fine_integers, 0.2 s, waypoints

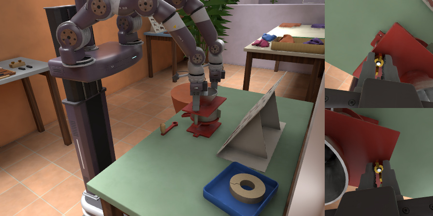R 489 19 157, 1 1 -100, 33 -94 -1, 15. L 513 202 154, -1 -1 -100, 34 -94 1, 15. Base. Camera 803 -874 622, -43 79 -44, 89 46 -4
48877,1873,15693,-30903,-5259,-154,1524,51336,20158,15370,30841,5389,-193,1549,0,0,0

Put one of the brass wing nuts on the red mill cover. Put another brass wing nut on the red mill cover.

48954,1917,15423,-31118,2976,-180,0,51225,20143,15275,31206,-2831,-243,0,-1,-4,3
